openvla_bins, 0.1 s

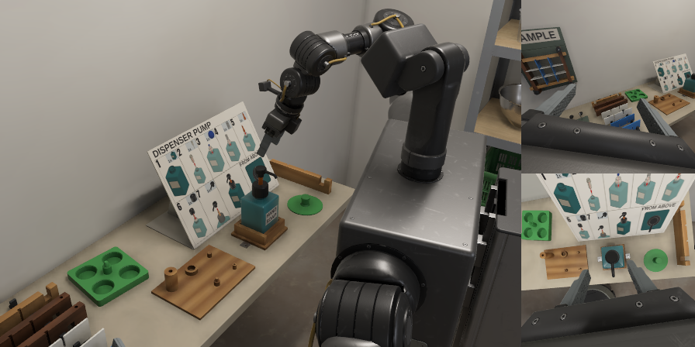R 22 -73 1433, -34 70 63, 48 -45 76, 66. L -247 243 734, -56 -37 74, 78 5 62, 110. Camera 1758, 1 -86 -52

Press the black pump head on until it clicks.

128 128 128 128 128 128 154 128 128 128 128 128 128 255
